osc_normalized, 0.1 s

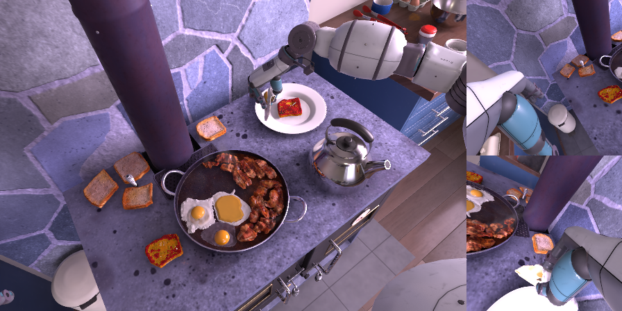R 855 -278 122, 0 2 -100, 54 84 1, 0, tips 20 38 152, 32 56 153, 7 56 152. L 515 482 334, 0 0 -100, -100 0 0, 119, tips 21 14 152, 30 -130 154, 6 -130 154. Base. Camera 268 185 839, 52 -28 -80, -56 -82 -7

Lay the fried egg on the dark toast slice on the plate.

[0.041, -0.134, -0.004, -0.004, 0.003, 0.003, 1.00, 0.000, 0.000, 0.000, 0.000, 0.000, 0.000, 0.000, 0.000, 0.000, 0.000, 0.000, 0.000, 0.000, 0.000, 0.000, -1.00, 0.000, 0.000, 0.000, 0.000, 0.000, 0.000, 0.000, 0.000, 0.000, 0.000, 0.000, 0.000]
